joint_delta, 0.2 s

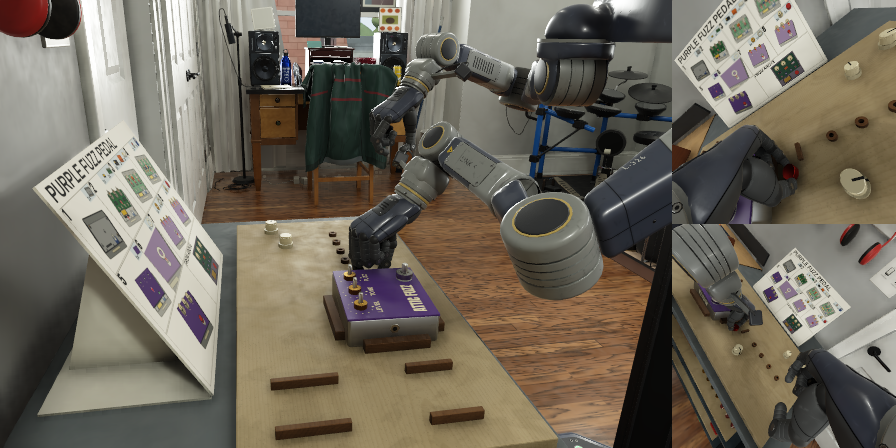R joints 100 81 -74 121 94 -69 -6, 374 -320 176, 2 1 -100, 91 42 3, 18, tips 17 24 106, 17 70 108, 6 44 74, -10 40 66, -21 39 60. L joints -6 61 -78 83 21 -99 90, 472 -91 32, 2 1 -100, -98 -18 -2, 8, tips 15 -29 125, 15 -61 126, 6 -44 69, -9 -40 61, -21 -40 56. Torso joints 480. Base. Camera 669 680 405, -17 -93 -34, -99 17 1

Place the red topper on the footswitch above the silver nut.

R501500500500500500500501t500500500i500500500m500500500r500500500l500500500 L500515503507513489500492t501490498i502510496m500500497r500500498l500500498 B500500500
